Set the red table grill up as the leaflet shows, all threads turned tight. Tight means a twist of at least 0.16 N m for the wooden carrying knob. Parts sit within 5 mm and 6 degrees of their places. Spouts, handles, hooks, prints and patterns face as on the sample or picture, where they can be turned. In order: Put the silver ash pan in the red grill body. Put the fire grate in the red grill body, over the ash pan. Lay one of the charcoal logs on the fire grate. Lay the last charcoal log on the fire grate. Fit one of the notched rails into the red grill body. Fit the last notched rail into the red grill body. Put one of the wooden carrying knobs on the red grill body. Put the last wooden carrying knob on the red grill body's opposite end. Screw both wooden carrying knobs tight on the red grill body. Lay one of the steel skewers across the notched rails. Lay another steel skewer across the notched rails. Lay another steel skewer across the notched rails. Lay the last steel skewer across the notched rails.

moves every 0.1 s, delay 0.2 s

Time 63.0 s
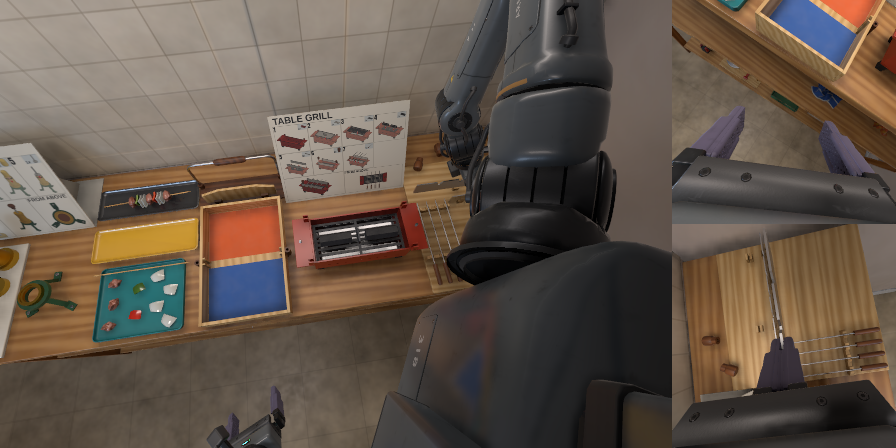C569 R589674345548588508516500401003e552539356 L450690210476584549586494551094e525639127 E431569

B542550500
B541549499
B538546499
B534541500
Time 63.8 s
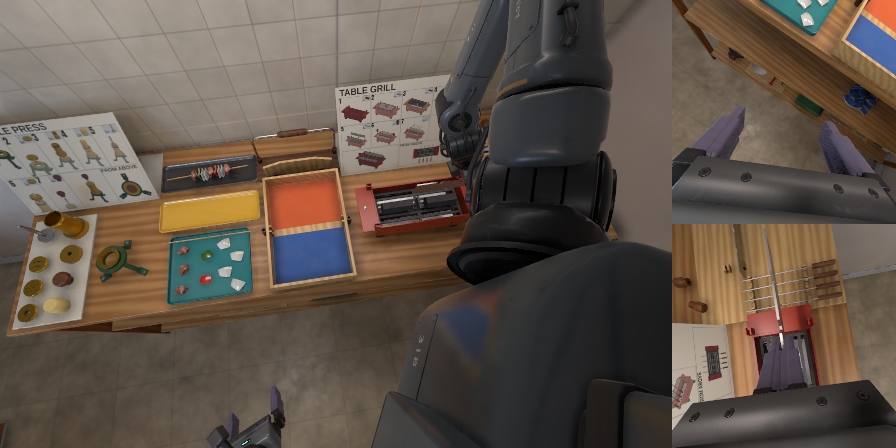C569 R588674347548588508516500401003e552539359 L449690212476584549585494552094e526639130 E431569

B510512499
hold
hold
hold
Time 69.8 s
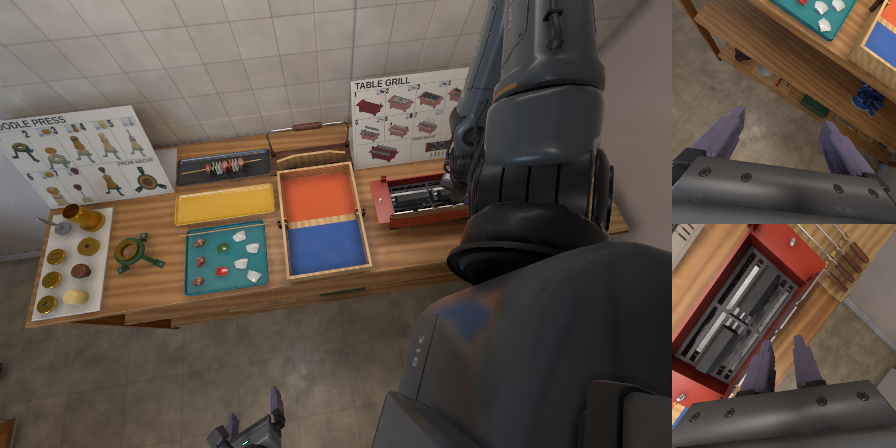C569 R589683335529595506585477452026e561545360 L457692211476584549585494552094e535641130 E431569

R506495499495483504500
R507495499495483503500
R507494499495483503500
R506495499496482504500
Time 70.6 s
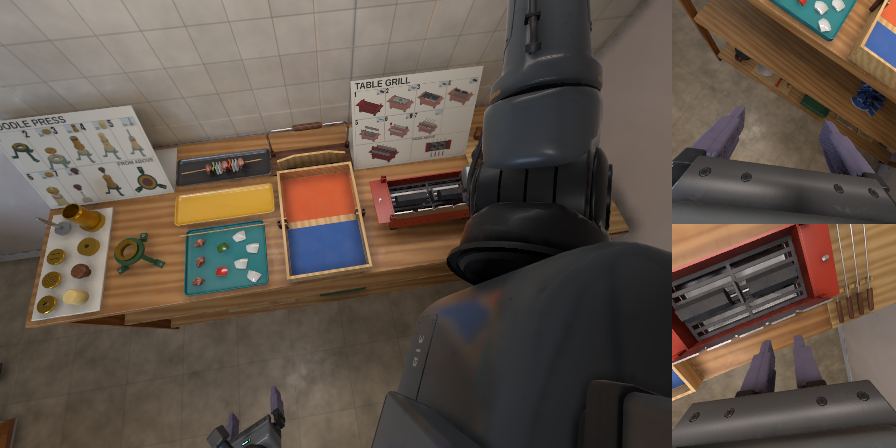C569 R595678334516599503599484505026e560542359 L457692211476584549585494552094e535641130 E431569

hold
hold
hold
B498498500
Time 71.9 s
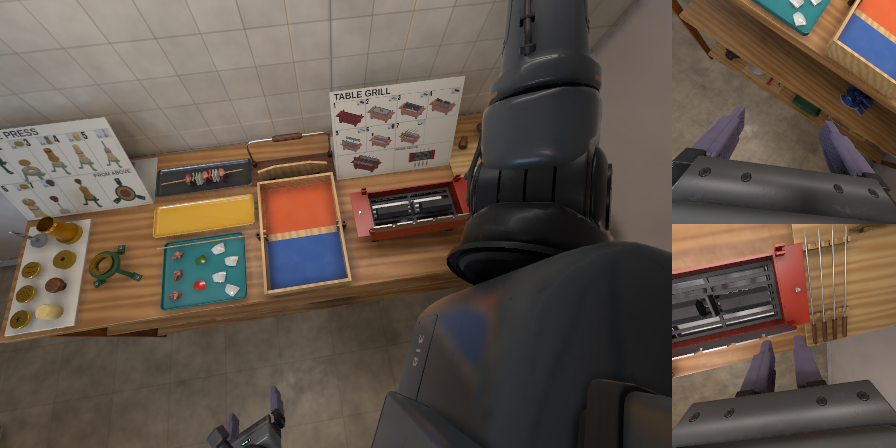C568 R598674344514599502598486516026e564539371 L460689220476584549585494552094e541638141 E431569

B463445500
B462445500
B462445500
B463446500
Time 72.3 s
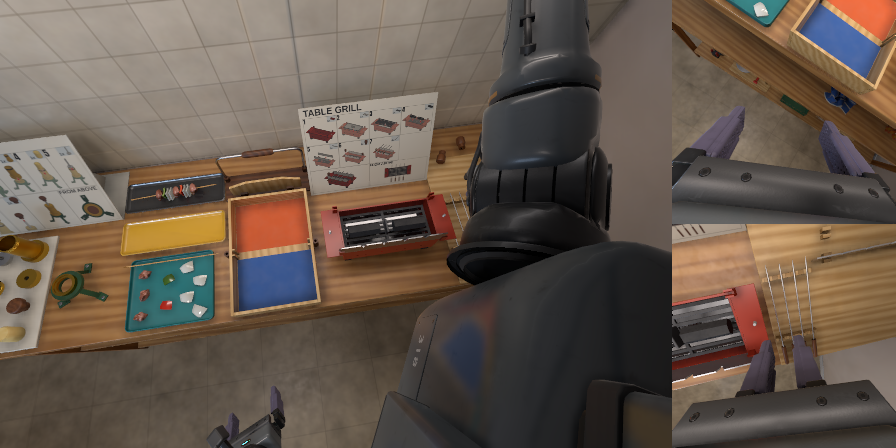C569 R601676342514599502598486517026e567541369 L463691217476584549585494553094e546641139 E431569

B465449500
B467452500
B470456501
B473461501
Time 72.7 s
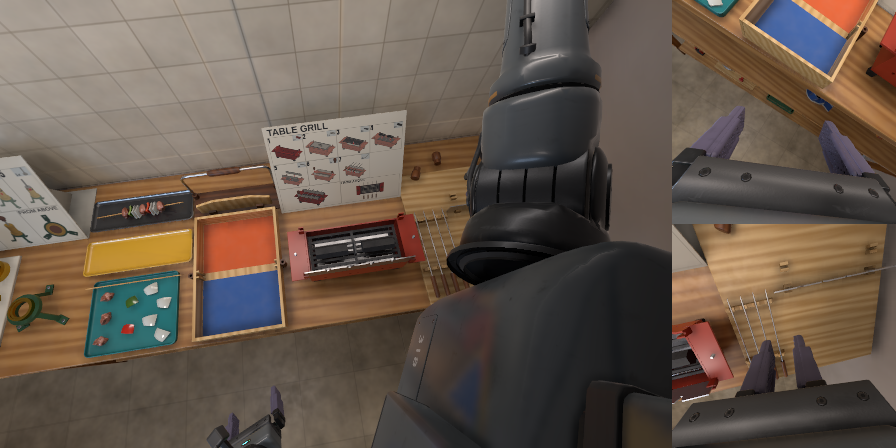C569 R597675341514599502598486516026e563540368 L459690218476584549585494552094e539639139 E431569

B478467500
B482474500
B487481500
B492488500
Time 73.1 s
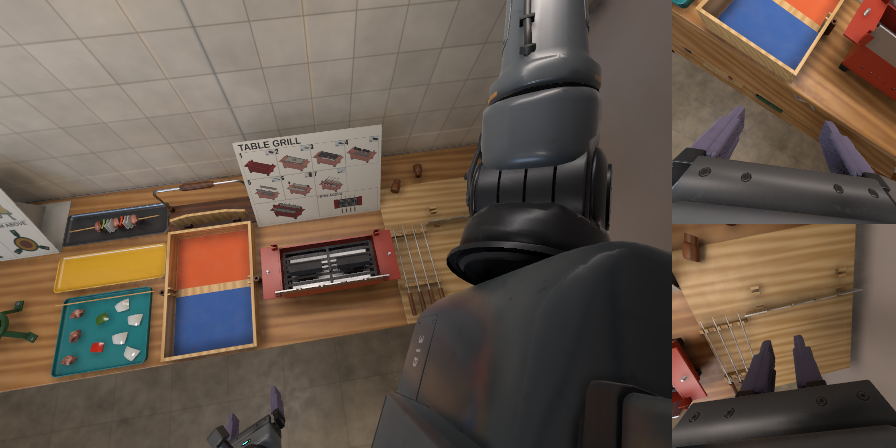C568 R597675342514599502598486515026e561540368 L457691219477584549585494552094e537640139 E431569

hold
hold
hold
hold
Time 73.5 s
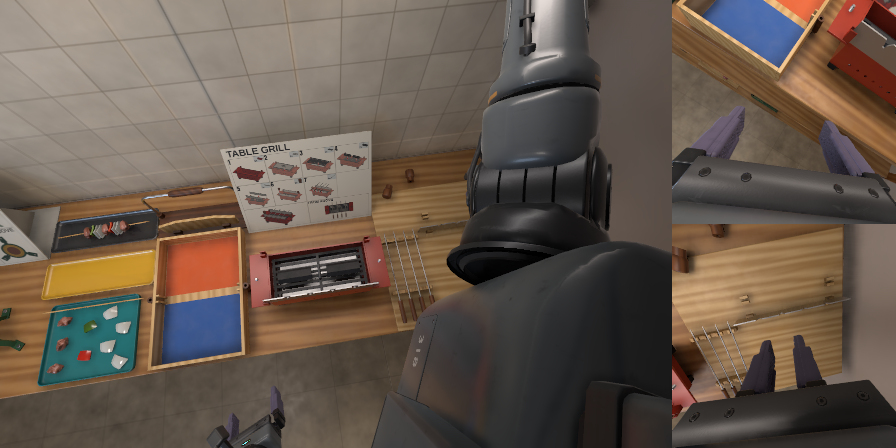C568 R596676339514599502598486515026e560541364 L456691217477584549586494551094e534640135 E431569

hold
hold
R502505500499493502500
R504510501499486503500
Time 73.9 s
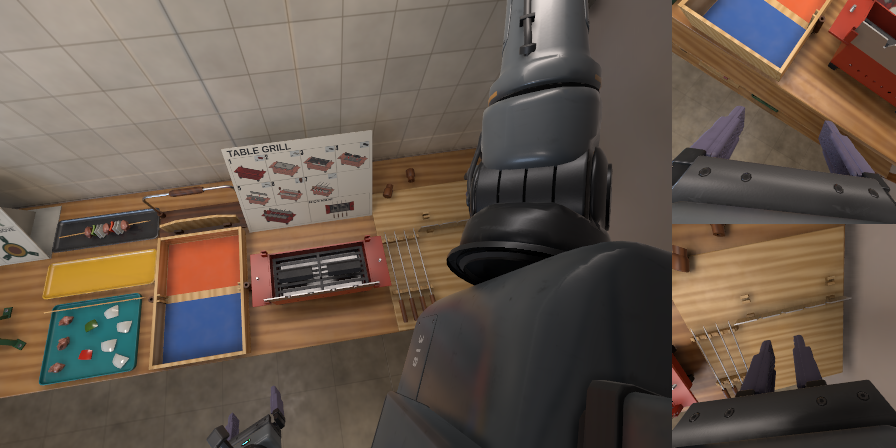C568 R597676339514599502598486515026e560541364 L456691217477584549586494551094e534640135 E431569

R505511500499484503500
R504511501499483504500
R505512501499482504500
R505512500499483504500
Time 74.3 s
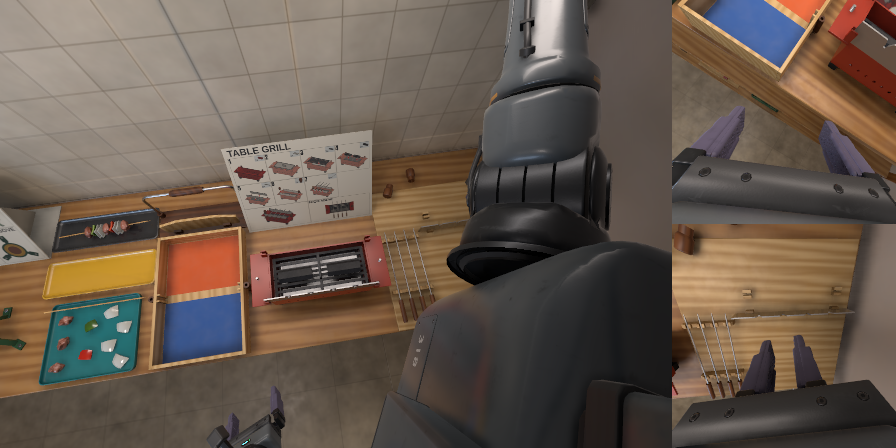C568 R598680339508600503592491538026e565546365 L456691217477584549586494551094e534640135 E431569

R505511500499483504500
R505511501500483504500
R504512501500483504500
R505512500500483504500
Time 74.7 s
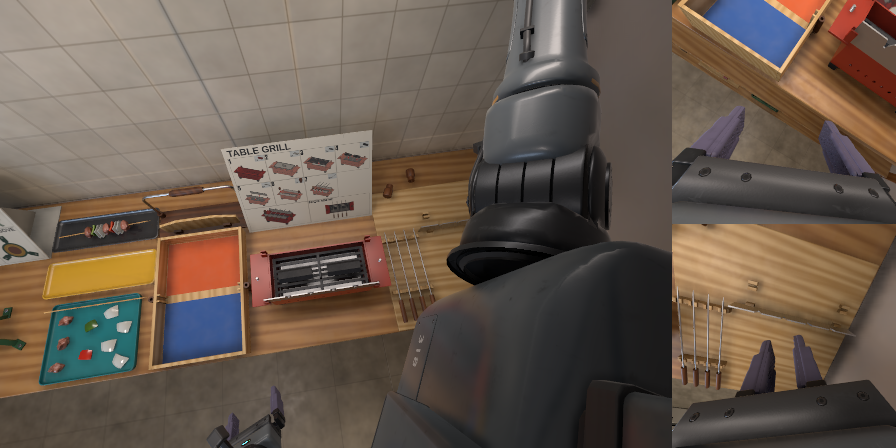C568 R601686339501600503579497561026e571553365 L456691217477584549586494551094e534640135 E431569

R505512500500483504500
R505511500500483503500
R504511501501483503500
R504512501501483504500
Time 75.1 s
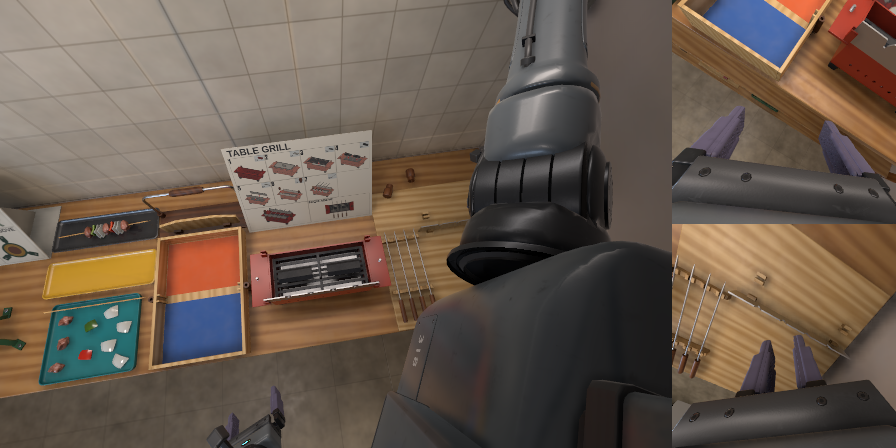C568 R603691339495600503560501580026e576559365 L456691217477584549586494551094e534640135 E431569

R505512500500483504500
R505511500500483504500
R505511500501483504500
R505511500501483504500
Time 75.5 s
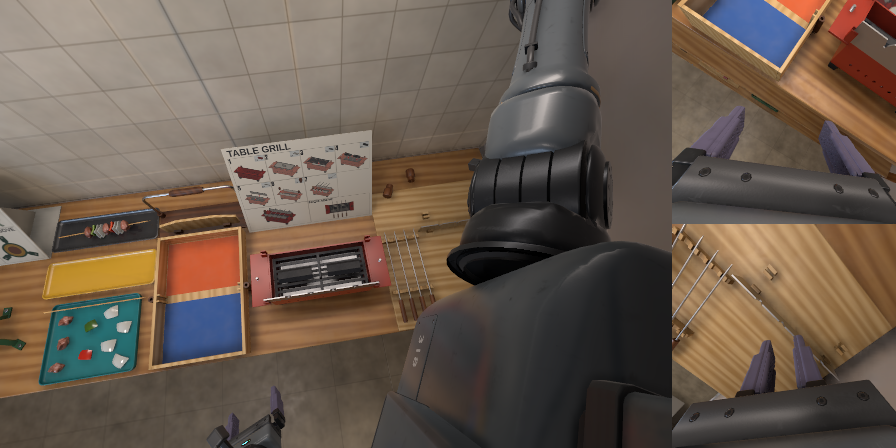C568 R605696340488599501537503593026e581564364 L456691217477584549586494551094e534640135 E431569

R505511500501483504500
R505511501502483504500
R505512500502484504500
R505512500501484504500
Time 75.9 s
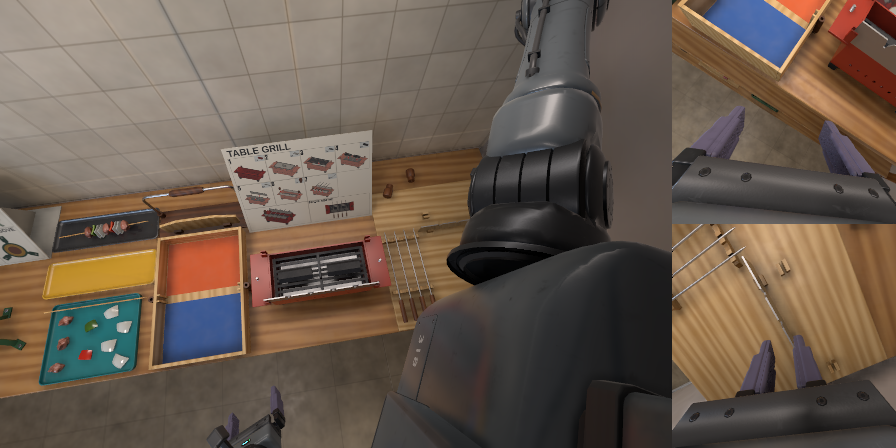C568 R607701340482598499510503599026e586570362 L456691217477584549586494551094e534640135 E431569

R504510500502485504500
R503508500502487504500
R502505499501492502500
R501502500
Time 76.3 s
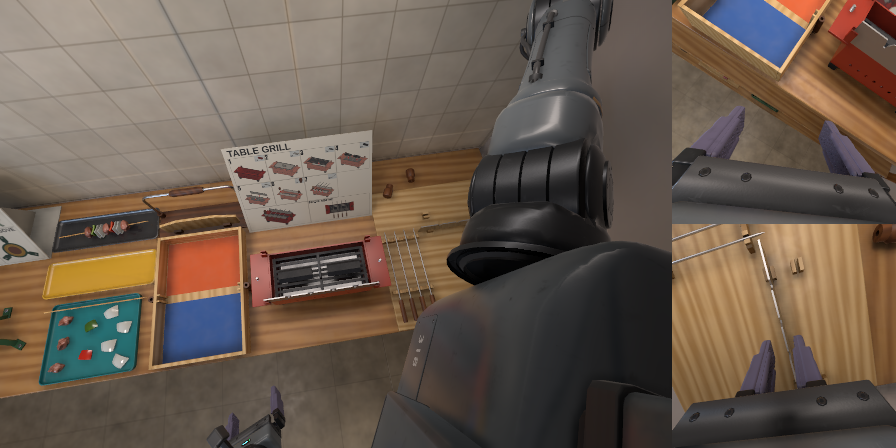C568 R609706339476597497487500599026e590575360 L456691217477584549586494551094e534640135 E431569

hold
hold
R499510500
R499521500
R499526499499500500500
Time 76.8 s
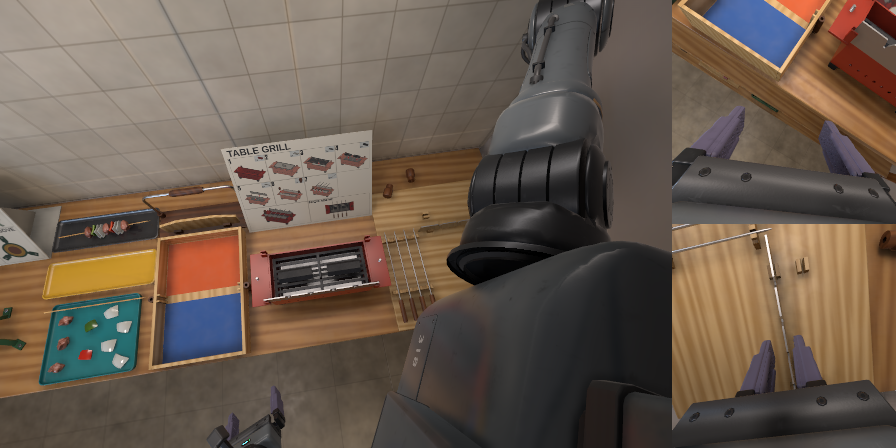C568 R609707339476597497485500599026e591577359 L456691217477584549586494551094e534640135 E431569

R499526500
R499521500
R500515499
R500513500
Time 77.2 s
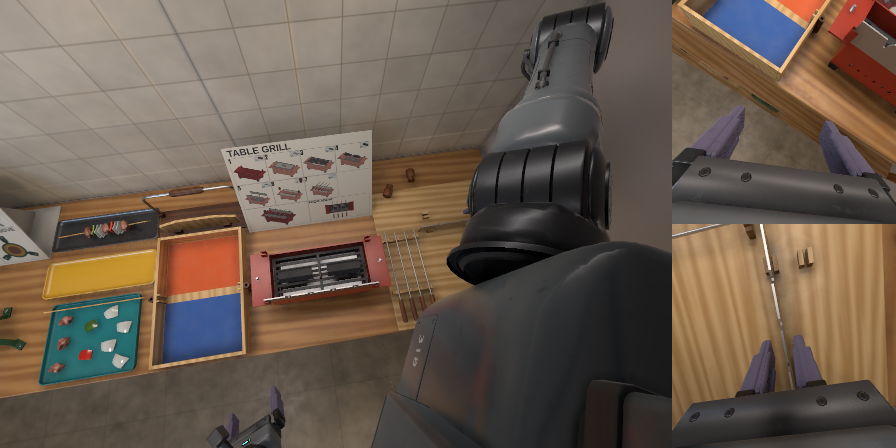C568 R609718339476597496485500599026e595584355 L456691217477584549586494551094e534640135 E431569

R500511501500500500474
R500507500
hold
R500501500
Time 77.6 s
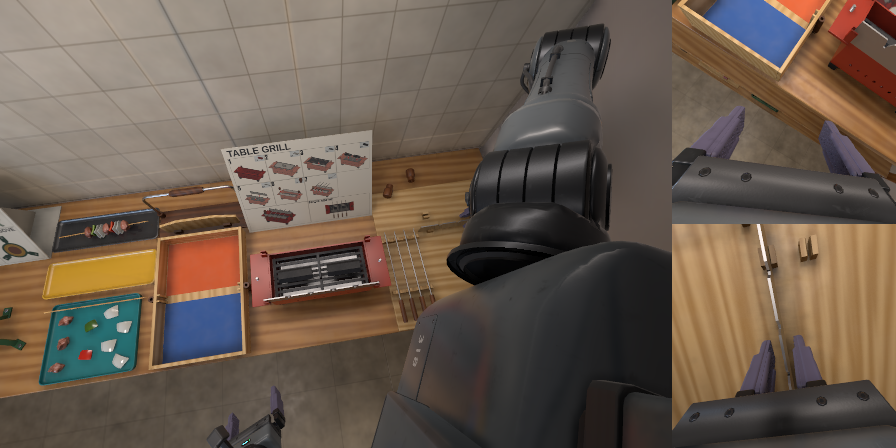C568 R609724339476597496485500599026e597588353 L456691217477584549586494551094e534640135 E431569

hold
hold
hold
hold
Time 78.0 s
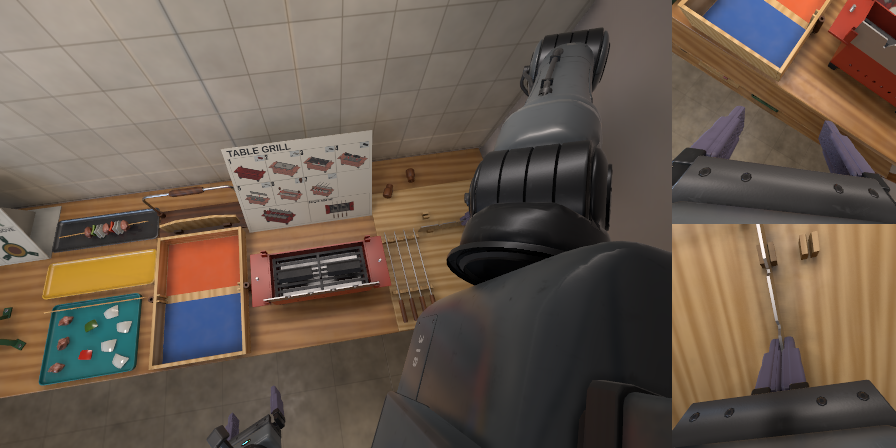C568 R609724339476597496485500599003e597588353 L456691217477584549586494551094e534640135 E431569

hold
R500488500
R500476500
R501468501
R498467501
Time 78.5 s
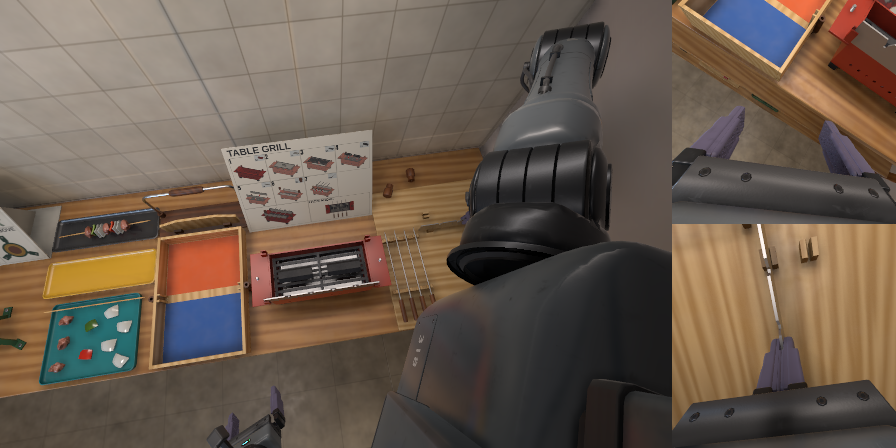C568 R609719339476597496485500599003e595584355 L456691217477584549586494551094e534640135 E431569

R486474501
R474483501
R461488502500500500500
R454489503
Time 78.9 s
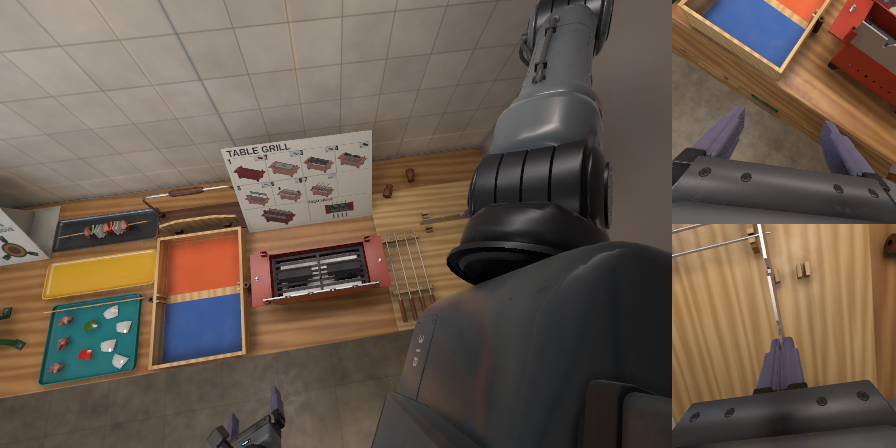C568 R602708340476597496485500599003e589574360 L456691217477584549586494551094e534640135 E431569

R450489503
R450489503500500499500
R451489503
R450488503
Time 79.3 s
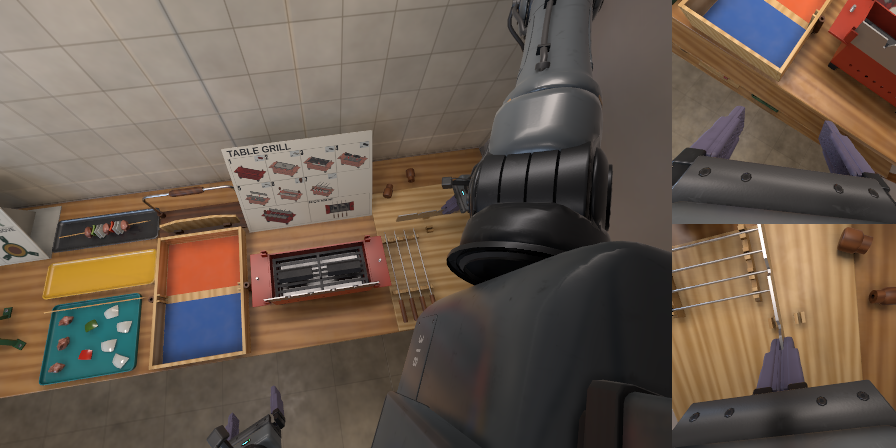C568 R581703341478597496485500599003e580565364 L456691217477584549586494551094e534640135 E431569

R451489501
R450489499
R450488496
R451488493
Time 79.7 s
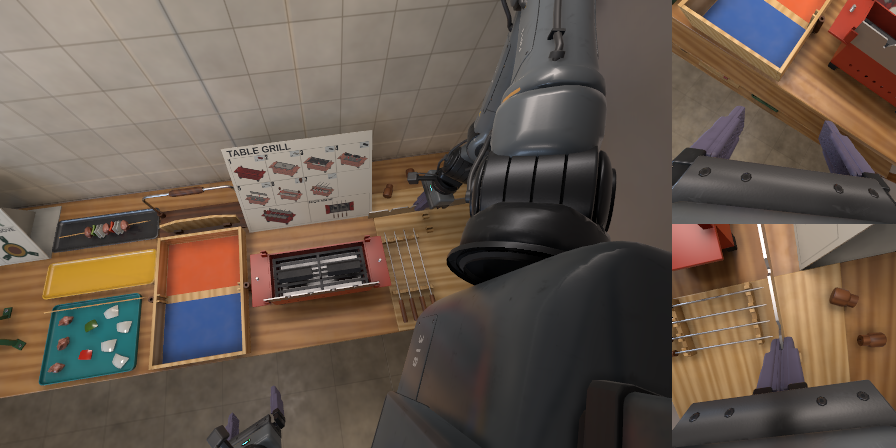C568 R559699342478597496485500599003e575558365 L456691217477584549586494551094e534640135 E431569

R452489491500500500500
R452489488
R452489484
R454489481
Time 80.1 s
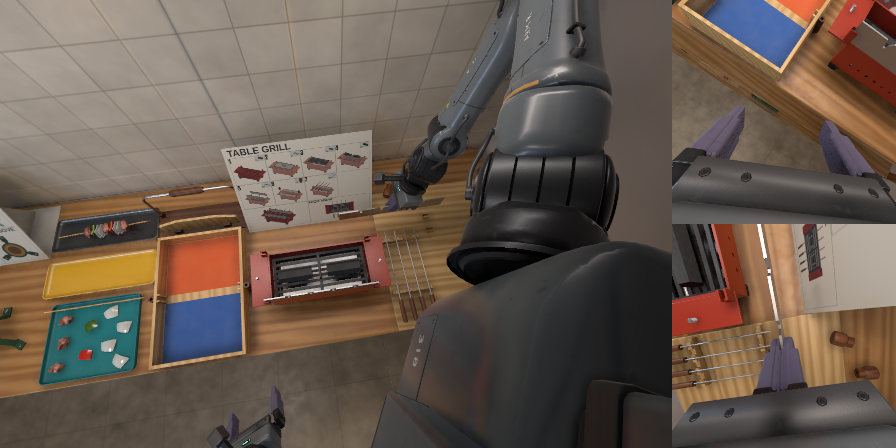C568 R537694338478598497485500599003e575557365 L456691217477584549586494551094e534640135 E431569

R455489479500500500500
R456489477
R456489476
R457489477500500499500
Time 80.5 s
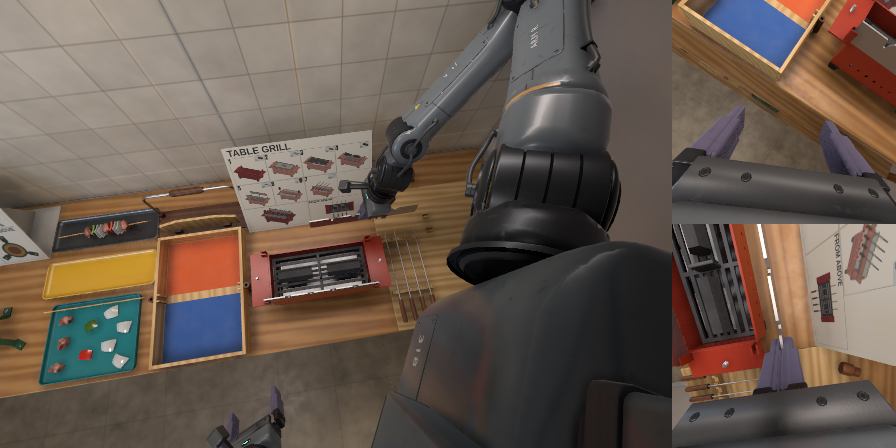C568 R517689329478598497485500599003e579571364 L456691217477584549586494551094e534640135 E431569

R456489477
R457490477
R462496480
R470503483e465534489
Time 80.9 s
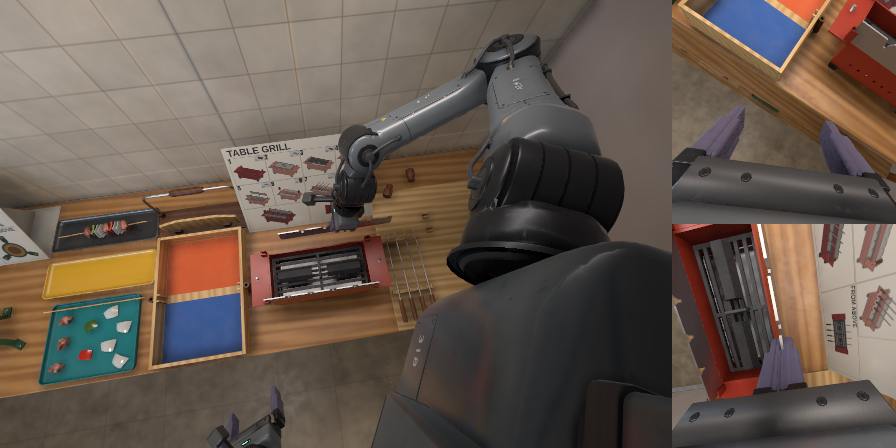C568 R497684318479598497486500599003e575602358 L456691217477584549586494551094e534640135 E431569

R482511489e477518493
R493516496e493510493
R499512499e500505495
Re501500499
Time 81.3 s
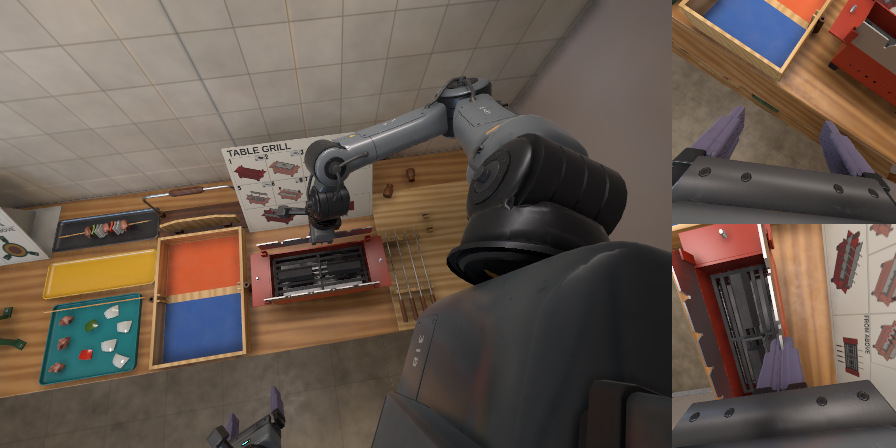C568 R488689314479598497485500599003e565613354 L456691217477584549586494551094e534640135 E431569

hold
hold
R501506500500500499500
R501512500
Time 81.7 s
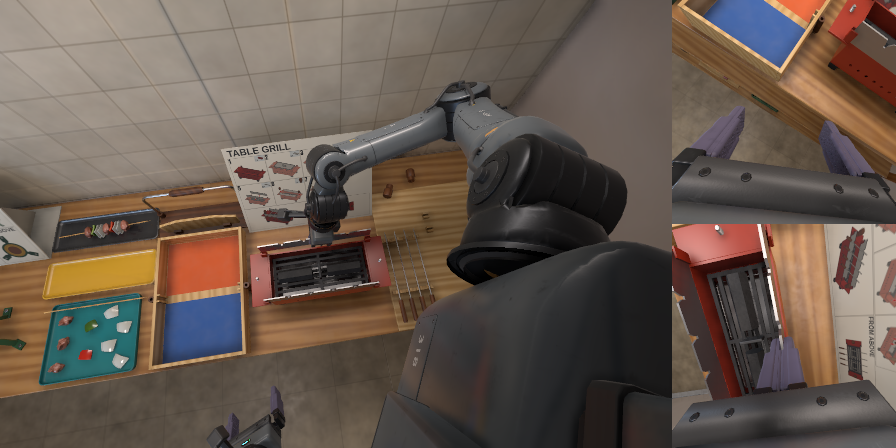C568 R488690313479598497485500599003e565614353 L456691217477584549586494551094e534640135 E431569

R500514499
R499512499
R498510500500500501500
R499509500500500502500
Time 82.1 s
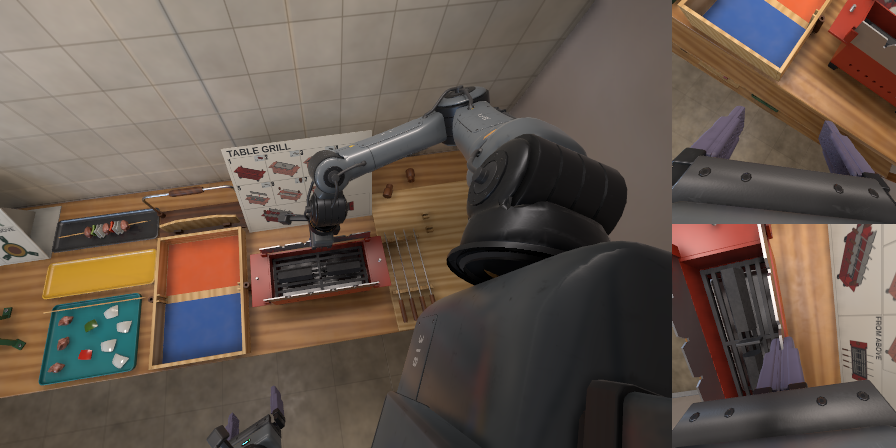C568 R488696313480598497486500599003e566616352 L456691217477584549586494551094e534640135 E431569

R501508500500500503500
R502507501499500503500
R501504501
hold
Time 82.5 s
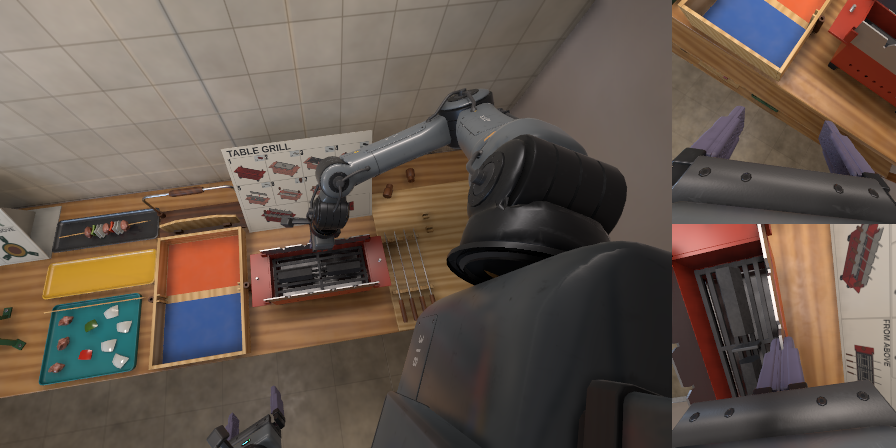C568 R488700313477597496485500599003e569615351 L456691217477584549586494551094e534640135 E431569

hold
hold
R500499500500500500519
R500500500
